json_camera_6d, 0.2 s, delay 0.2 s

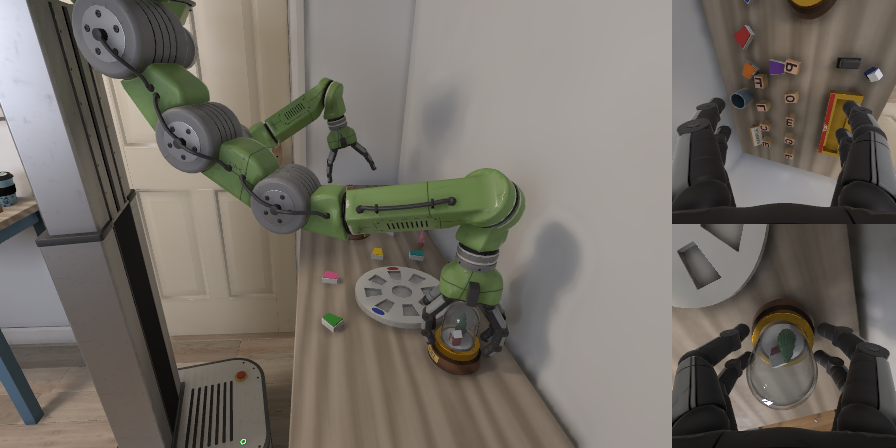R 213 195 593, -2 91 42, 96 14 -26, 75, tips 19 -46 147, 18 45 146, -18 44 146, -18 -45 147. L 49 -175 1128, 28 83 48, -96 27 9, 126, tips 18 74 147, 18 -74 147, -18 -74 147, -18 74 147. Base. Camera 1321, 2 -90 -43
{"right": {"position": [0.213, 0.195, 0.593], "rotation": [0.295, -0.399, 0.868, 0.955, 0.140, -0.260], "gripper": 0.075, "thumb": [0.019, -0.046, 0.147], "index": [0.018, 0.045, 0.146], "middle": [-0.018, 0.044, 0.146], "ring": [-0.018, -0.045, 0.147]}, "left": {"position": [0.049, -0.175, 1.128], "rotation": [0.060, 0.488, -0.871, -0.959, 0.270, 0.085], "gripper": 0.126, "thumb": [0.018, 0.074, 0.147], "index": [0.018, -0.074, 0.147], "middle": [-0.018, -0.074, 0.147], "ring": [-0.018, 0.074, 0.147]}, "base": [0.000, 0.000, 0.000]}

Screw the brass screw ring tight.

{"right": {"position": [0.214, 0.135, 0.564], "rotation": [0.295, -0.399, 0.868, 0.955, 0.141, -0.260], "gripper": 0.091, "thumb": [0.019, -0.053, 0.146], "index": [0.018, 0.053, 0.146], "middle": [-0.018, 0.053, 0.146], "ring": [-0.018, -0.053, 0.146]}, "left": {"position": [0.049, -0.175, 1.128], "rotation": [0.060, 0.488, -0.871, -0.959, 0.270, 0.085], "gripper": 0.126, "thumb": [0.018, 0.074, 0.147], "index": [0.018, -0.074, 0.147], "middle": [-0.018, -0.074, 0.147], "ring": [-0.018, 0.074, 0.147]}, "base": [0.000, 0.000, 0.000]}
